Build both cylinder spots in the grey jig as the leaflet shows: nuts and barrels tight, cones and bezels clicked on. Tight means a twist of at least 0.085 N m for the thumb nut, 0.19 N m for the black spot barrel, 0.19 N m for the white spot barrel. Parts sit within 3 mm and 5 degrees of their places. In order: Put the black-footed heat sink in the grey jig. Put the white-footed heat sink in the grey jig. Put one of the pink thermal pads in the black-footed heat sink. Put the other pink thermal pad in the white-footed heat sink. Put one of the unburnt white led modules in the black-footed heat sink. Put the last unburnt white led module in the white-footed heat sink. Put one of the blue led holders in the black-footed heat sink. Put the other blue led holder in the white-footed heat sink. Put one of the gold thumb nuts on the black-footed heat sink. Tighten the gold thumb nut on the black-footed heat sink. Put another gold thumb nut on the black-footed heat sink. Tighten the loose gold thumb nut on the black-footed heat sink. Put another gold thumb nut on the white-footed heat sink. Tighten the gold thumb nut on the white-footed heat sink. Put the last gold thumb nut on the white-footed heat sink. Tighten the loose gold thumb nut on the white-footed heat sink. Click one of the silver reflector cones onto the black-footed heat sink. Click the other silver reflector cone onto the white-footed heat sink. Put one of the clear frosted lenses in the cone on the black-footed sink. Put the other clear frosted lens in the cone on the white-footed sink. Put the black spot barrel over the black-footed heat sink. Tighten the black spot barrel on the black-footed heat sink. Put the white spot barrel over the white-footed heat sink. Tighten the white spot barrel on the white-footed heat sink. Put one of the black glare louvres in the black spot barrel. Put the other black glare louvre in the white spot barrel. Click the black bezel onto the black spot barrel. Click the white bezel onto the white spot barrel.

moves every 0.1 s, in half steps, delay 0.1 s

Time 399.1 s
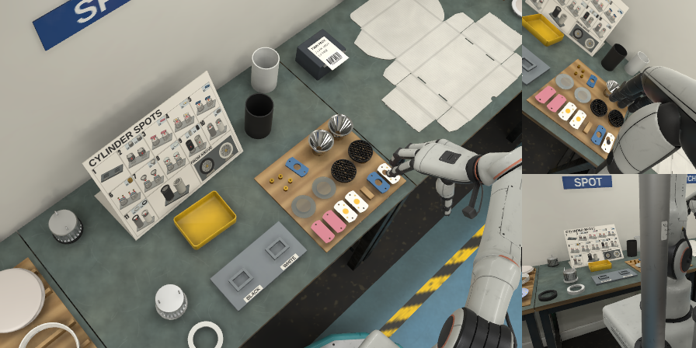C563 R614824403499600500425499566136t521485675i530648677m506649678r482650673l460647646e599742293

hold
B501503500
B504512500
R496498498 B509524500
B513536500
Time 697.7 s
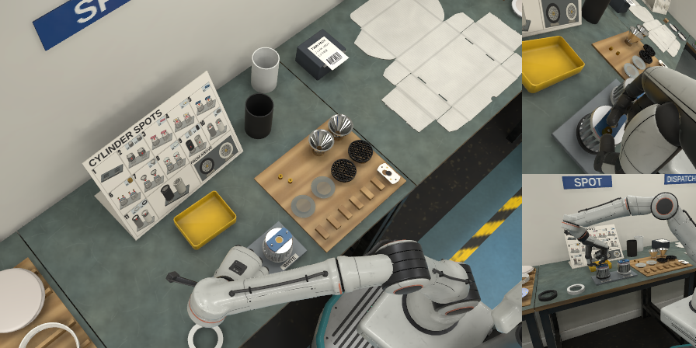C563 R500870358500600500552500585007t524546655i525587657m509563592r486560581l469558573e589795343

Rm500500503l501498508
Rm500500503r500500503
Rm500500503l501499505
Rr500500503
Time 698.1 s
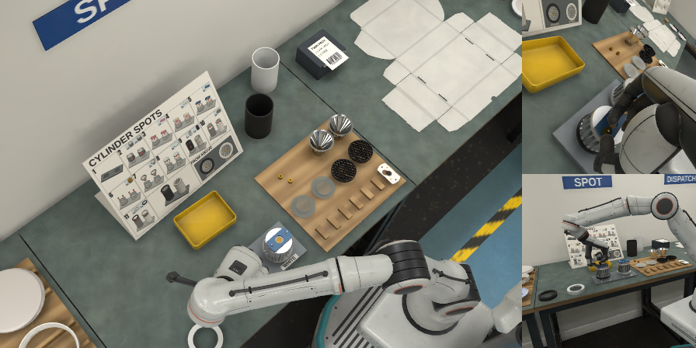C563 R500870358499600500552500585008t524546655i525588657m509561601r486558588l469556582e589795343

Rm500501503r500500503l501500502
R503496499500498500500r500500503
R503492499498484499500
R502490501498468499500r500499502
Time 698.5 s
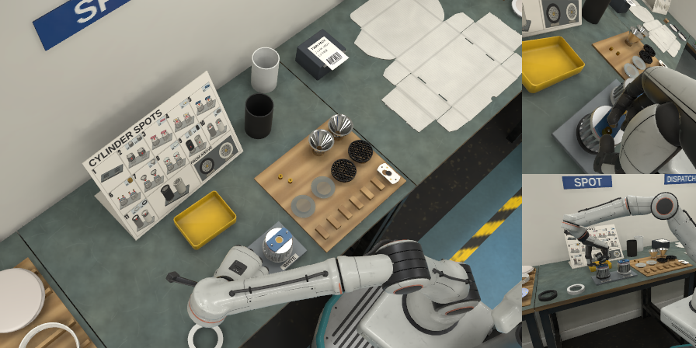C563 R500870357500600500551500586008t524546655i525588657m509561605r486558592l470555585e589795343

R503492504500448500500
R503496504500430500500
R504496502499422502500
R504496502498422504500
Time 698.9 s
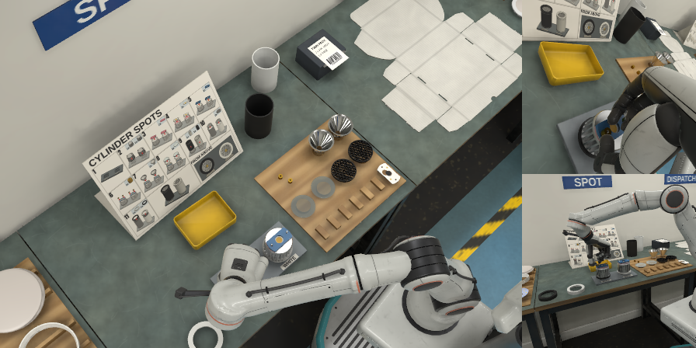C563 R500869358501600499515500599008t524546655i525588657m509562605r486557594l470556585e600789344

R504496502498420504500
R503496504499420502500
R501496503498422504500
R501498503498424504500
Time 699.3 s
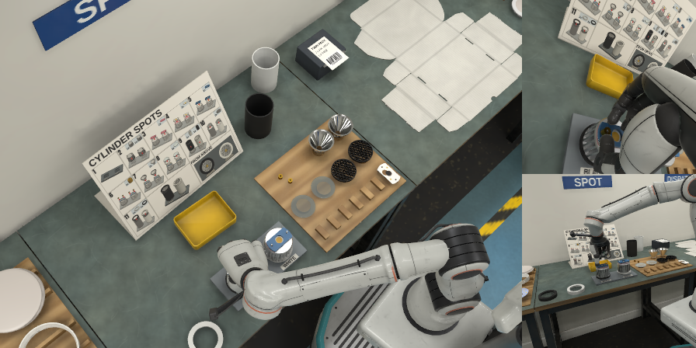C563 R500869359502600499456501590008t524546655i525588657m509562605r486557594l470556585e618781348

R503498504500426504500
R503496504498432504500
R501496503498440504500
R501496503498450504500
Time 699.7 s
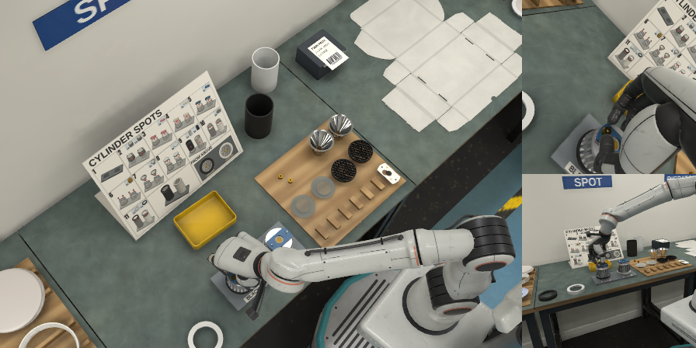C563 R500869359502600500415502552008t524546655i525588657m509562605r486557594l470556585e630779351

R501498503498454504500
R501498503496456503500
R500498504496458503500
R500496504499458502500
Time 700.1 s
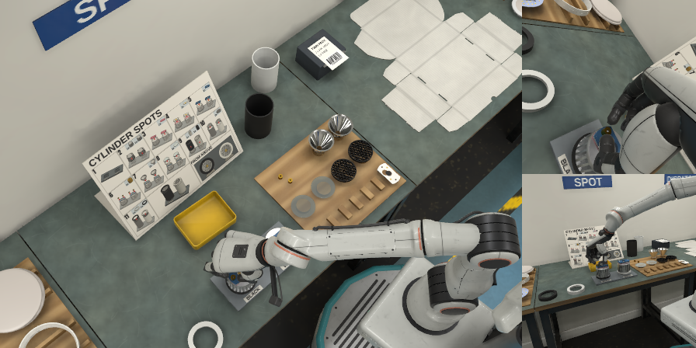C563 R499869359501600500402501517008t524546655i525588657m509562605r486557594l470556585e632778352

R501498503499456502500
R500500500497460501500
R499504502497466501500
R501504503499478502500
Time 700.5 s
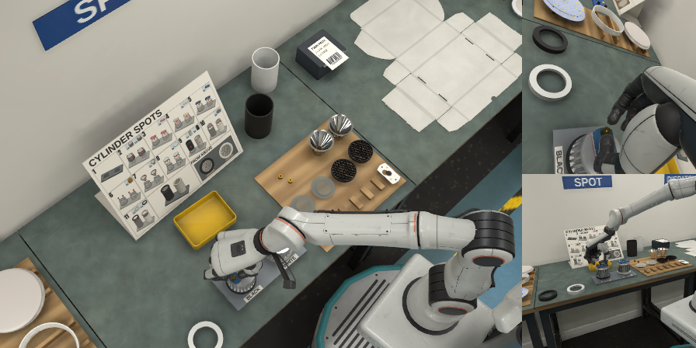C563 R499869359500600501401500485008t524546655i525588657m509562605r486557594l470556585e630779354

hold
hold
R503500499498500499500
Rt501505500i501494500
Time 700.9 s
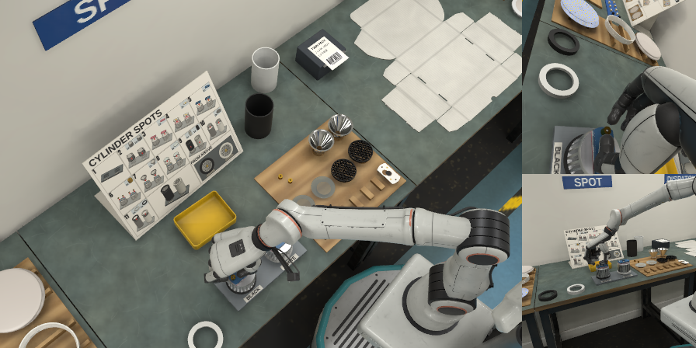C563 R499870359499600500403499475008t524546655i525588657m509562605r486557594l470556585e628779354

hold
Rt500504500i501494500
Rt500503500i501494500
Ri501494500
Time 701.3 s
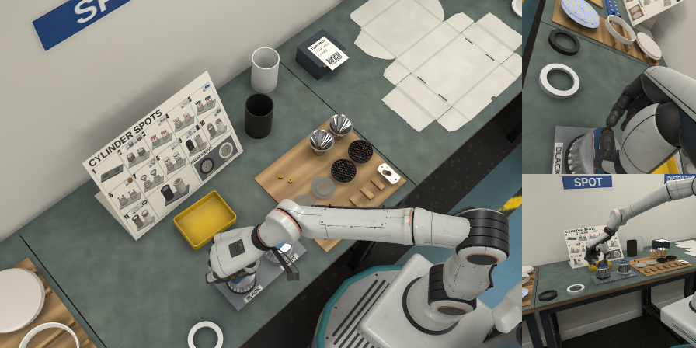C563 R499870359500600500403500475000t525550655i526582657m509562605r486557594l470556585e628779354

Rt500500499i500498498
R504500502t500503497i500496496m500500497r500501497l500500497
Rt501507496i501493495m500499495r500500496l501500496
Ri501492496m500500495r500500496
Rt501508497i502492496m500500495r500500496l501501496
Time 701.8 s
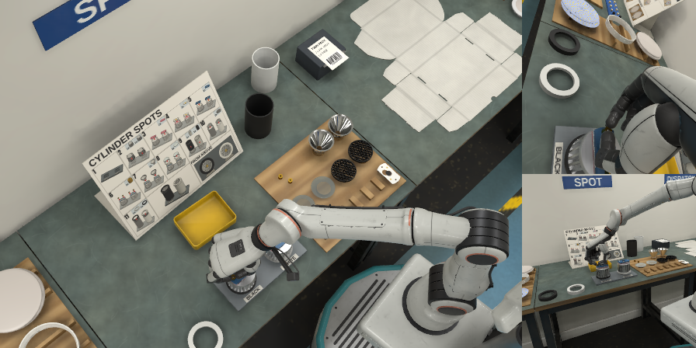C563 R499870359500600500403500475000t524551654i526580656m509562602r486557591l470556582e628779354

R502498501m500500496r500500496
Ri502491496m500500496r500501496l501501497
Ri501491496m500500496r500501496l500501497
Rm500500496r500501496l500501497
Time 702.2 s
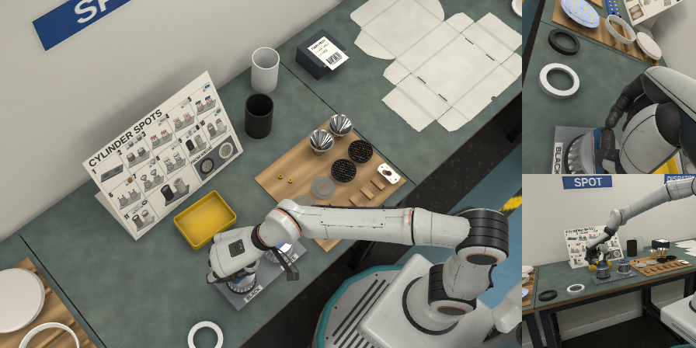C563 R499870359500600500403500475000t525552654i527580656m509562596r486557586l470557578e628779354

R504498502500510500500m500500496r499501496l500501497
R504500502500528500500
R504500500500540500500m500501497r499501497l500501498
R504500500500542500500
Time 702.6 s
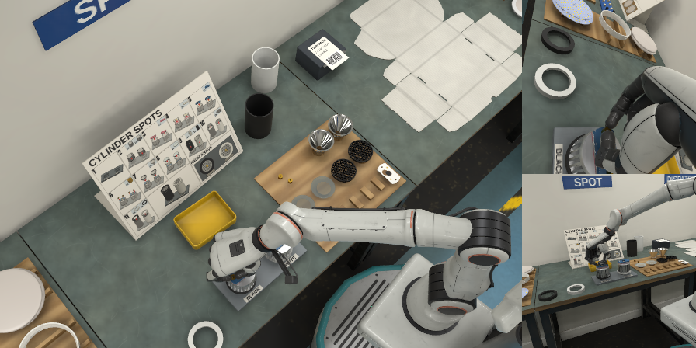C563 R499870359500600500401500485000t525552654i526579657m509562591r486558582l470558574e629779354

R504500500502542501500m500502498r500502498l500501498
R504500500502542501500
R504500500502544501500
R504500500500544500500
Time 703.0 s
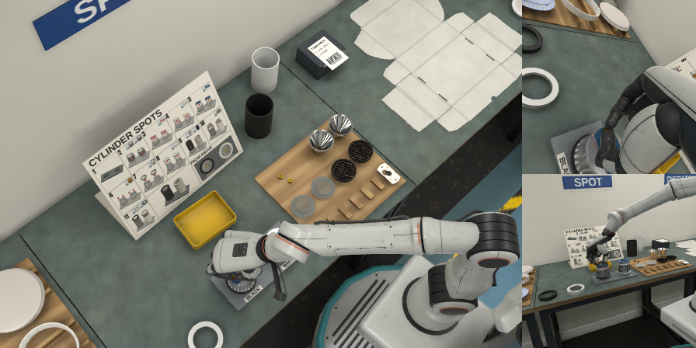C563 R499870359500600500401500517000t524552654i526579657m509564589r486560579l469559572e632778352

R503500499500546500500
R503500499501554498500
R503500499503560499500
R503500499503568499500
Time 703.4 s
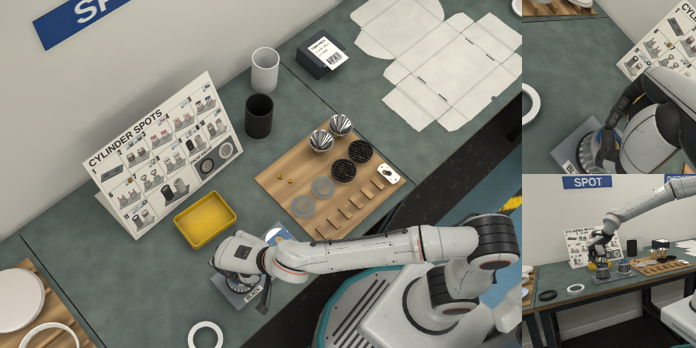C563 R500870359500600499415501552000t524552654i526579657m509564589r486560579l469559572e631778351

R504500497503578499500
R504500497501586498500
R502500496501588498500
R502500496502588496500
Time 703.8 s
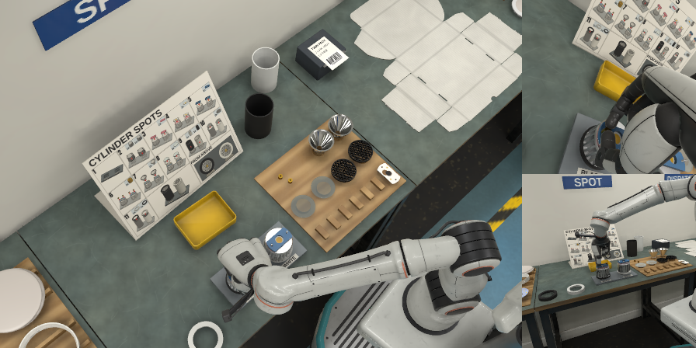C563 R500870359499600499457500590000t524552654i526579657m509564588r486560579l469559572e619781348

R502500496502588496500
R500500496501588498500
R499500497499588497500
R501500498499568497500
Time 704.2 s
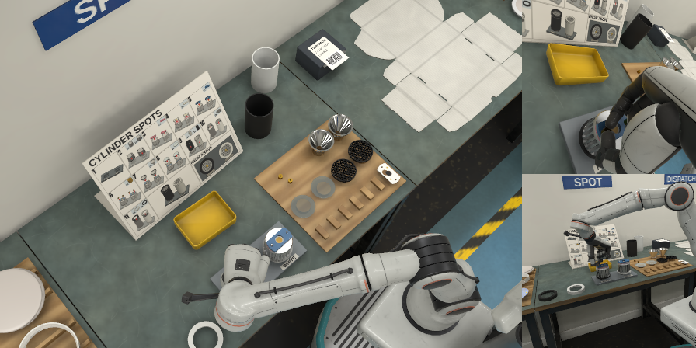C563 R500870358498600500523500597000t524552654i526579657m509564588r486560579l469559572e599789344

R501500498499532497500t501508497i502490495r499501500
Rt501504499i501495498r500501500
Rt500500499i500499500r500499500
Rt500499500i500501500r500499500
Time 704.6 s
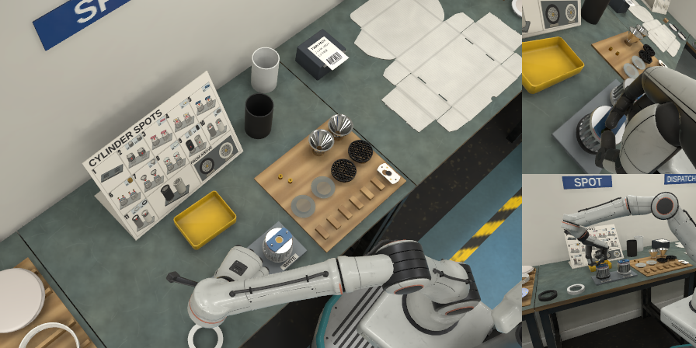C563 R500870357499600500552500585000t524552654i526579657m509564588r486561579l469559572e589795343

Rt500498500i500502500
Rt500497500i500503499
Rt500497500
Rt500496500i499507499m500498506r500499505l501498505
Rt500498501i499505500m500497510l500498504
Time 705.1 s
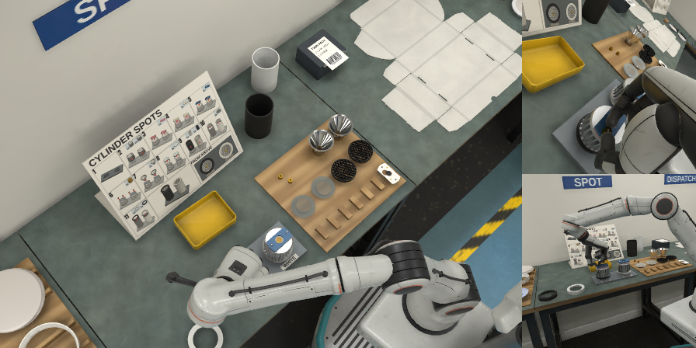C563 R500870357500600500552500586004t524549654i526583657m509564588r486560579l469559572e589795343

Rm499499512r500498510l501497508
Rm499500509l501499504
Rm500501506r500499506
Ri500499500r500500503l500500502
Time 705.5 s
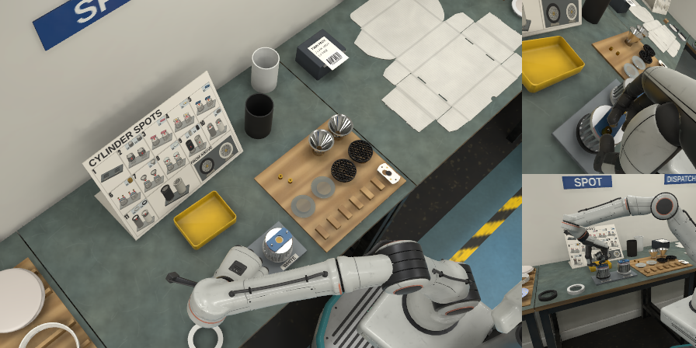C563 R500870357500600500552500586007t524546655i525588657m509561601r486557590l470556580e589795343

Rm500500502r500500503
Rl500500502
Rl501500503
R502496501500492500500
R502492501498478499500
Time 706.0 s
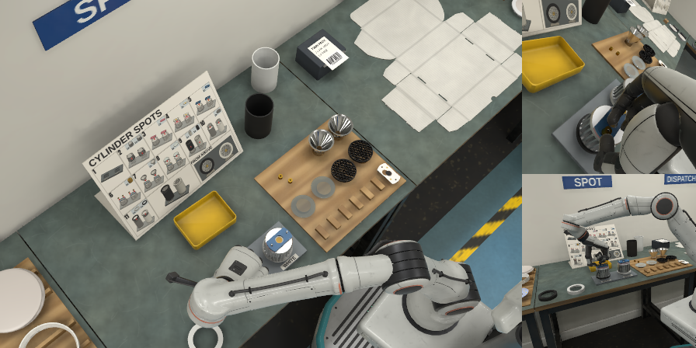C563 R500870357500600500552500586007t524547655i525587657m509561605r486557594l469556583e589795343

R504490502498458499500
R505494503500438500500
R503496504499424502500
R503496504499420502500
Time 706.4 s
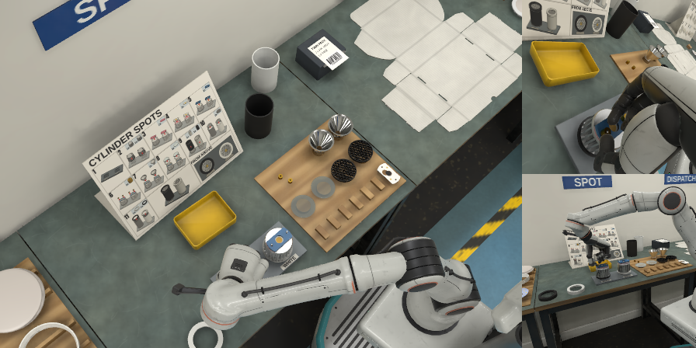C563 R500869358501600499524500597007t524547655i525587657m509561605r486557594l470556584e598790343

R504496502499420502500
R502496501498422504500
R501496503498422504500
R503498504498422504500
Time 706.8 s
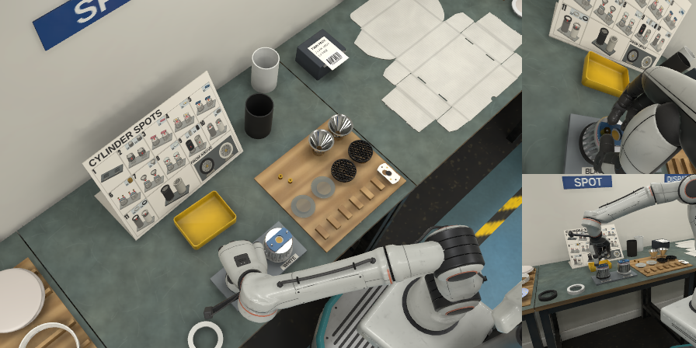C563 R500869359502600499464501593007t524547655i525587657m509561605r486557594l470556584e615782347

R504498502498424504500
R501496503498430504500
R501496503497436505500
R501496503497446505500
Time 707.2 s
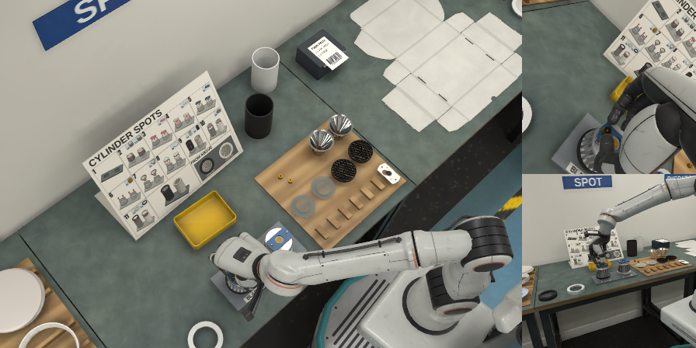C563 R500869359502600500418502558007t524547655i525587657m509561605r486557594l470556584e628779351

R500496504498452504500
R500498504499456502500
R501498503499456502500
R501498503497456501500
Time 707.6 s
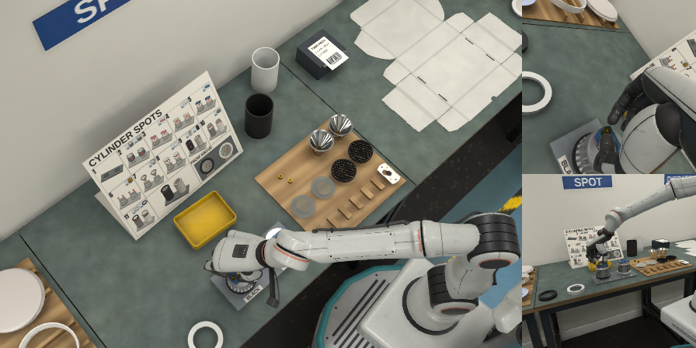C563 R499869359501600500402501522007t524547655i525587657m509561605r486557594l470556584e632778352

R501496503497458501500
R501498503497458501500
R499502502499464502500
R499506502499472502500
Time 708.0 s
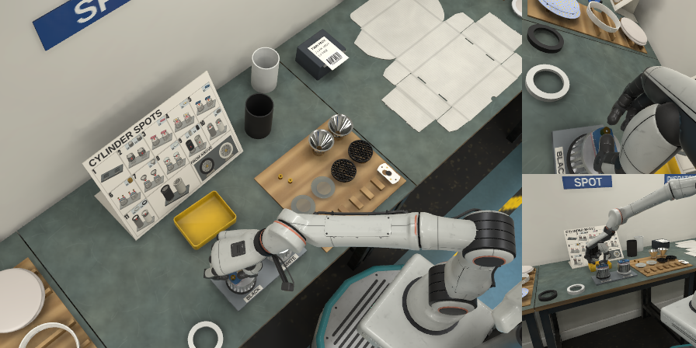C563 R499869359501600501401501489007t524547655i525587657m509561605r486557594l470556584e630779353

R502504501497484501500
hold
hold
Rt500503500i500497500
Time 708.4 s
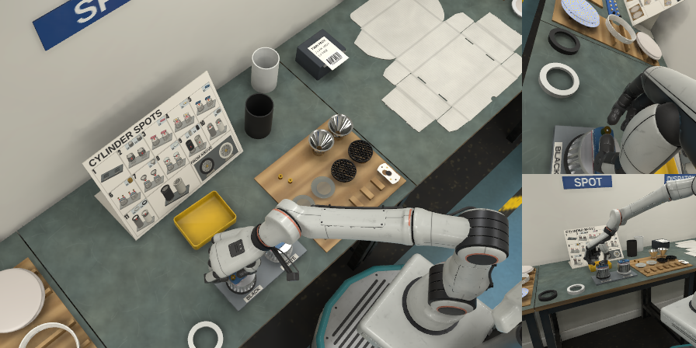C563 R499870359500600500403500475007t524547655i525587657m509561605r486557594l470556584e628779354

Rt500505500i500495500
Ri501495500
Rt500503500i501494500
Rt500499500i501494500
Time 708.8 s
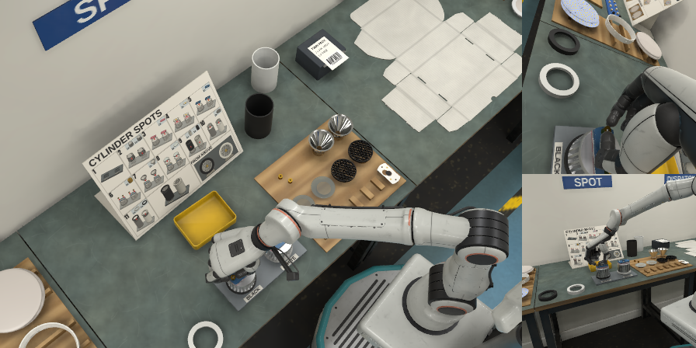C563 R499870359500600500403500475000t524551655i526583657m509561605r486557594l470556584e628779354

Ri500499499
Rt501504497i501495496m500501499r500500498l500500499
Rt502511495i502490494m500500496r500500496l500500496
Rt502514493i502487493m500500495r500500496l501500496
Rt502511495i502489494m500500495r500500496l501501496
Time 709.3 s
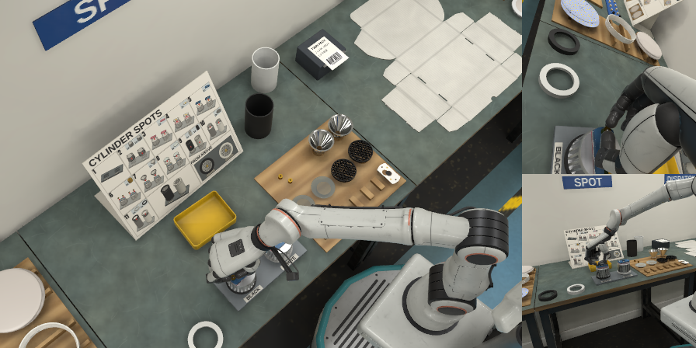C563 R499870359500600500403500475000t524552654i526580656m509562603r486557592l470556583e628779354

Rt501513495i502487494m500500495r500500496l501501497
Rt502513494i503487493m500500496r500500496l501501497
Rt502514494i503486493m500500496r500501496l500501497
R504500500500502500500m500500496r500501496l500501497
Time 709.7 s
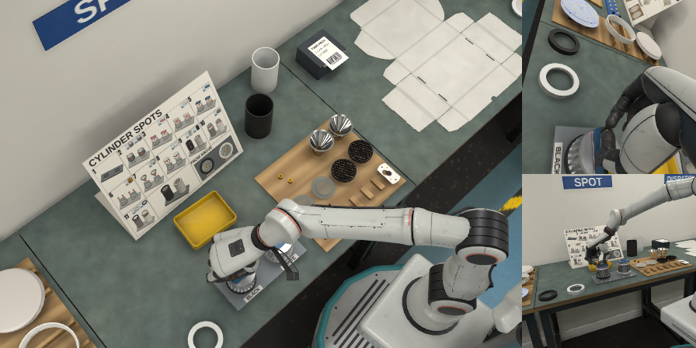C563 R499870359500600500403500475000t524552654i526580656m509562596r486557586l470557578e628779354

R504500500500518500500m500500496r499501496l500501497
R504500500500534500500m500501496r499501497l500501497
R504502500500542500500
R504502500500542500500m500502498r500502498
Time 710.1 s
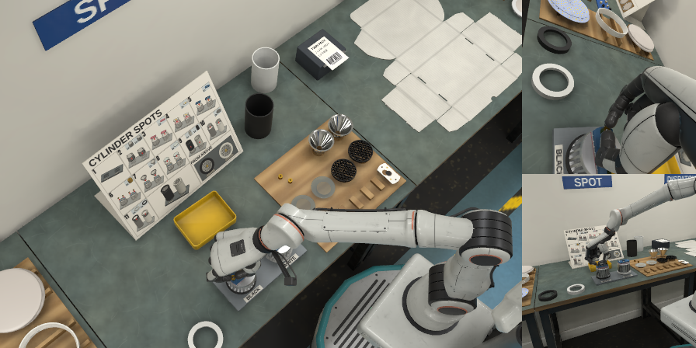C563 R499870359500600500401500488000t525553654i527580657m509562591r486558582l469559574e630779354

R504502497502542501500
R504502497502542501500
R504502497500542500500r499502499
R503502499500544500500
